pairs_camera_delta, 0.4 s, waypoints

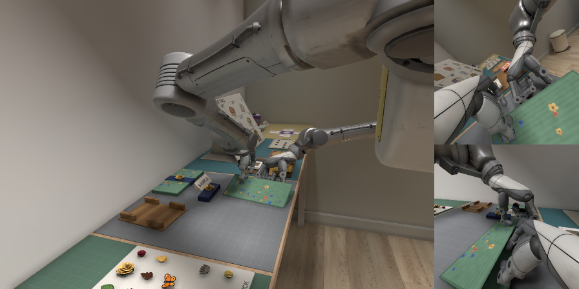R 185 152 973, -23 94 -25, -91 -12 39, 12, tips 16 30 123, 18 71 124, 7 47 80, -11 44 71. L 113 113 1006, 11 92 37, -49 38 -79, 12, tips 16 -31 122, 18 -71 124, 7 -47 80, -11 -43 71. Camera 426, -4 -96 -27

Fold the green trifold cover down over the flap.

R: position x=+1 y=-2 z=+1 rotation rx=+0.0 ry=+0.0 rz=+0.0 grip=+5 thumb thumb_x=-1 thumb_y=-5 thumb_z=+2 middle middle_x=+0 middle_y=+0 middle_z=+0 ring ring_x=+0 ring_y=+0 ring_z=+0 | L: position x=+1 y=+2 z=+2 grip=-1 thumb thumb_x=+0 thumb_y=-1 thumb_z=+1 index index_x=+0 index_y=+0 index_z=+0 middle middle_x=+0 middle_y=+0 middle_z=+0 ring ring_x=+0 ring_y=+0 ring_z=+1
